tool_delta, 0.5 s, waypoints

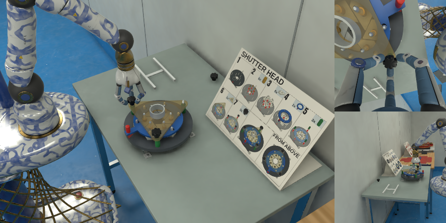R -172 873 996, 0 100 0, -90 0 43, 31, tips 0 -23 147, 21 12 147, -21 12 148. Base. Camera 994, -3 69 73, 100 4 0

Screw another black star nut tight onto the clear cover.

R500500500500500478481t500512496i486491494m516491493 B500500500
